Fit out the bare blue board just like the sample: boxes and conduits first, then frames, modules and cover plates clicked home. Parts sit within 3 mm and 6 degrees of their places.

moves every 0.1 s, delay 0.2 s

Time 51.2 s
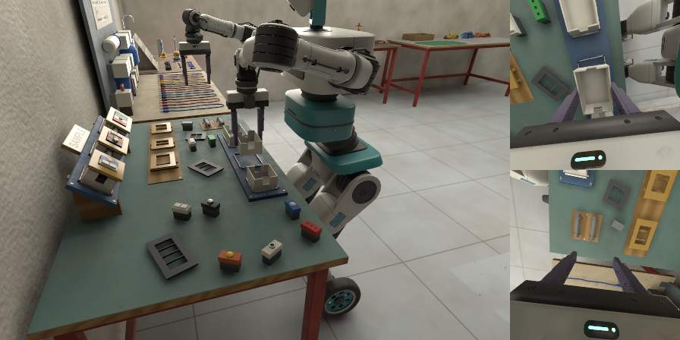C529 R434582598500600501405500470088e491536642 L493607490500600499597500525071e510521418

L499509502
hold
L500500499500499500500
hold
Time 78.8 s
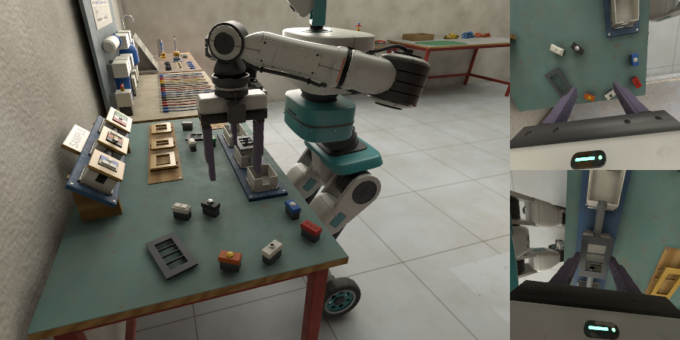C529 R492607492500600500405500470071e462539560 L488583396500600500596500529088e562531387

hold
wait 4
R500503500500501500500
R501507500
R501511500
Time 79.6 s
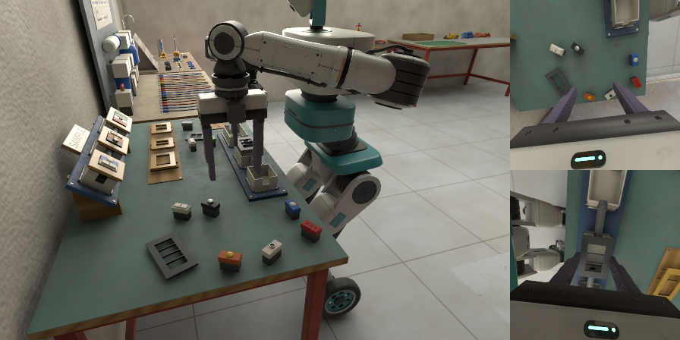C529 R492608492500600500405500470071e462539561 L488583396500600500596500529088e562531387

R500513500
R500513500
R500512500
R500515500
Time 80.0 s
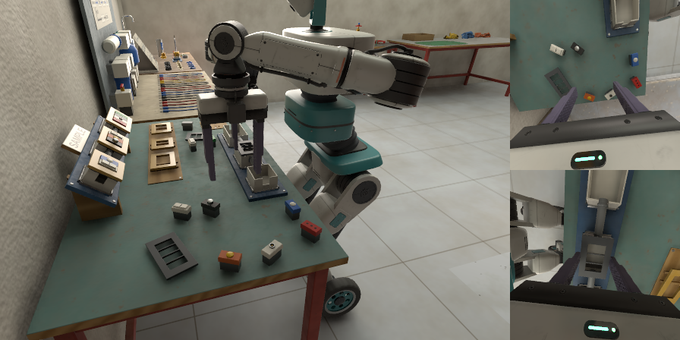C529 R492612492500600500404500471071e462542560 L488583396500600500596500529088e562531387

R500516500
R500516500
hold
hold
R500507500500500500517 L492505496500498500508
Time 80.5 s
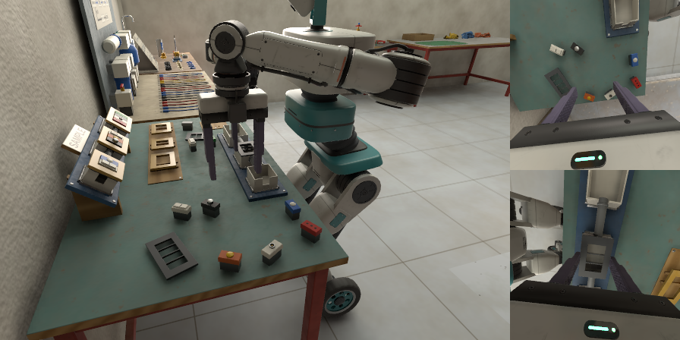C529 R492612492500600500404500471071e462542560 L489583396500600500596500529088e562531387

R500501500 L484512493500496500500e489496502
R500499500 L474521488500493500500e478494504
L464526484500491500500
L458532482500489500500
